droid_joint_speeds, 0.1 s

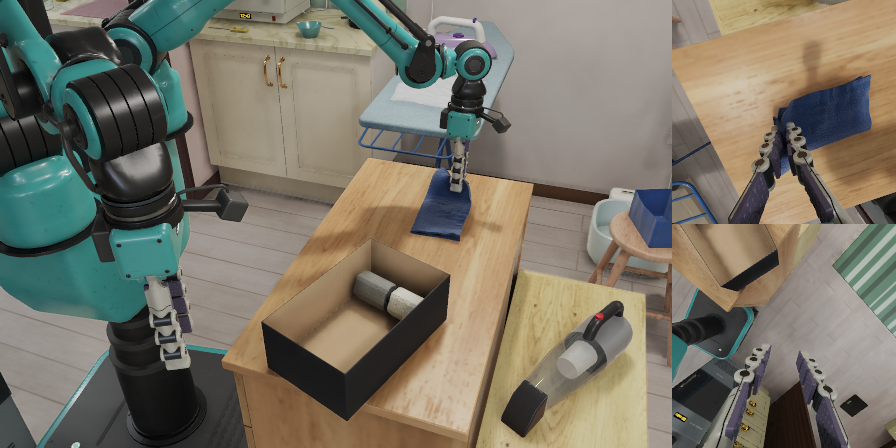R joints 37 11 123 1 90 -57, 390 -440 258, 0 1 -100, 35 -94 -1, 40. L joints 11 60 133 6 92 -24, 659 277 45, -2 -10 -99, -22 -97 10, 6. Torso joints 166. Camera 670 -848 715, -20 80 -57, 98 22 -4

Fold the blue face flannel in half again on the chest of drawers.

[0.00, 0.00, 0.00, 0.00, 0.00, 0.00, 0.66, -0.11, -0.13, 0.02, -0.11, -0.07, 0.06, 0.96, 0.000]
